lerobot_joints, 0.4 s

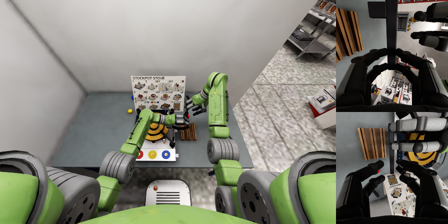R joints 4 -4 69 50 139 152 32, 538 -142 241, 0 34 -94, 0 94 34, 32, tips 18 -24 146, 18 24 147, -18 24 146, -18 -24 146. L joints -12 -22 83 16 99 -89 107, 472 -117 192, 0 -94 -34, 1 -34 94, 11, tips 18 13 145, 18 -15 145, -18 -14 145, -18 13 145. Torso joints 828. Base. Head 0 55. Camera 117 3 843, 57 0 -82, 0 -100 0
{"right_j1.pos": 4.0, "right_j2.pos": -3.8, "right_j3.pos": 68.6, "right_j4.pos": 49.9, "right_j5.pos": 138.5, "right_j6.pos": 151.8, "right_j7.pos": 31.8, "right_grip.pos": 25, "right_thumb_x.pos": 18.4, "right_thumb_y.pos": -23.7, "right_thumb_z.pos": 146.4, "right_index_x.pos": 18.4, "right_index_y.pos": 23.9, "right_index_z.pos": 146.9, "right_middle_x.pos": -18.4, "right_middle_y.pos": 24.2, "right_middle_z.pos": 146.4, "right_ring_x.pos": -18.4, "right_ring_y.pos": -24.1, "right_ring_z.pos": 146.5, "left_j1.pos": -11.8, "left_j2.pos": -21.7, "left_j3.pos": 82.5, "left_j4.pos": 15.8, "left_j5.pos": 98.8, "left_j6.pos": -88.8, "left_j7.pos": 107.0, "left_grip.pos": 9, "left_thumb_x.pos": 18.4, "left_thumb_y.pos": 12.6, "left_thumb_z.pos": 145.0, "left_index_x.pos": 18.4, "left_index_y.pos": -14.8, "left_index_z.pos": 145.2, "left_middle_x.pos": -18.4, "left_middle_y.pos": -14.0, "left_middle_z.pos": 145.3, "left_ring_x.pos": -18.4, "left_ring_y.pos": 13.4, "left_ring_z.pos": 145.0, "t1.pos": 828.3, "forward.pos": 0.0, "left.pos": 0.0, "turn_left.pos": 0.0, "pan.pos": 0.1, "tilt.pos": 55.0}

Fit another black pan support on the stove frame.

{"right_j1.pos": 4.0, "right_j2.pos": -1.9, "right_j3.pos": 66.9, "right_j4.pos": 49.0, "right_j5.pos": 139.2, "right_j6.pos": 150.9, "right_j7.pos": 32.4, "right_grip.pos": 25, "right_thumb_x.pos": 18.4, "right_thumb_y.pos": -23.8, "right_thumb_z.pos": 146.3, "right_index_x.pos": 18.4, "right_index_y.pos": 24.0, "right_index_z.pos": 146.9, "right_middle_x.pos": -18.4, "right_middle_y.pos": 24.3, "right_middle_z.pos": 146.3, "right_ring_x.pos": -18.4, "right_ring_y.pos": -24.1, "right_ring_z.pos": 146.4, "left_j1.pos": -11.6, "left_j2.pos": -19.8, "left_j3.pos": 81.0, "left_j4.pos": 15.0, "left_j5.pos": 98.9, "left_j6.pos": -88.9, "left_j7.pos": 106.8, "left_grip.pos": 0, "left_thumb_x.pos": 18.4, "left_thumb_y.pos": -10.6, "left_thumb_z.pos": 132.6, "left_index_x.pos": 18.4, "left_index_y.pos": 21.2, "left_index_z.pos": 123.3, "left_middle_x.pos": -18.4, "left_middle_y.pos": 21.5, "left_middle_z.pos": 123.6, "left_ring_x.pos": -18.4, "left_ring_y.pos": -20.0, "left_ring_z.pos": 125.1, "t1.pos": 828.4, "forward.pos": -2.9, "left.pos": -0.8, "turn_left.pos": 0.0, "pan.pos": 0.1, "tilt.pos": 55.0}
